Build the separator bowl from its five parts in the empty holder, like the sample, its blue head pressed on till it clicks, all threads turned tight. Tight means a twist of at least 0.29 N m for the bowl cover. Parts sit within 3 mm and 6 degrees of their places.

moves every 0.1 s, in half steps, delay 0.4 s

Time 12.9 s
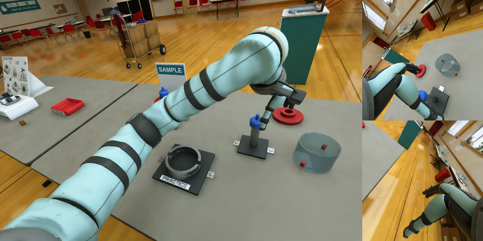C536 R640569241500600500576500565080t513490603i518589604m503590605e617565163 L552572336499600500420499440081t513520598i518401598m503400599e469565328 E535525

L566546498
L538544499502504498500
L516532500
hold
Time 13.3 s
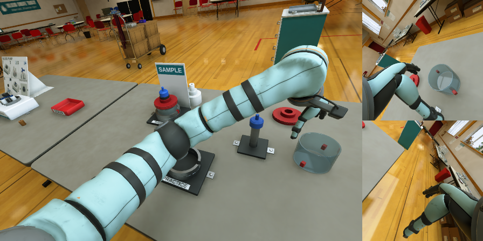C536 R640569241500600500576500565080t513490603i518589604m503590605e616564163 L573583336499600500416499446081t513520597i518401598m503400599e485568320 E535525

hold
hold
hold
hold
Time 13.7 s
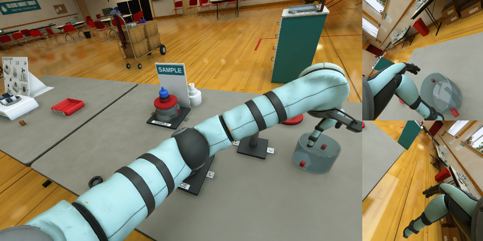C536 R640569241500600500576500565080t513490603i518589604m503590605e616564163 L584592336499600500414499449081t513520598i518401598m503400599e493569315 E535525

hold
L494494500
hold
hold
L496496498
